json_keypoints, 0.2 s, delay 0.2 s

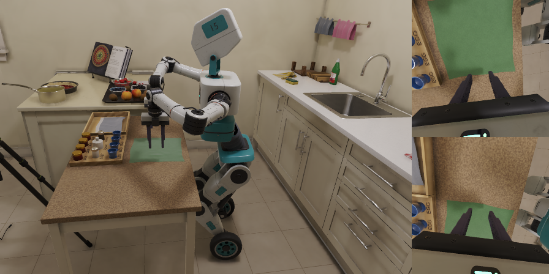R 383 51 84, 0 0 -100, -99 -10 0, 50. L 357 288 84, 0 0 -100, -99 -11 0, 50. Base. Camera 179 1539 744, -5 -90 -44, -100 3 4
{"right": {"points": [382.4, 51.4, 204.2, 417.4, 54.6, 84.3, 347.9, 47.4, 84.2]}, "left": {"points": [356.9, 289.0, 203.7, 322.4, 284.7, 83.7, 391.8, 292.2, 83.7]}, "base": [0.0, 0.0, 0.000]}

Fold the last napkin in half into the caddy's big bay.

{"right": {"points": [380.8, 53.4, 202.2, 415.9, 56.9, 82.3, 346.3, 49.7, 82.2]}, "left": {"points": [356.1, 291.6, 202.4, 321.6, 287.6, 82.3, 390.9, 295.1, 82.4]}}
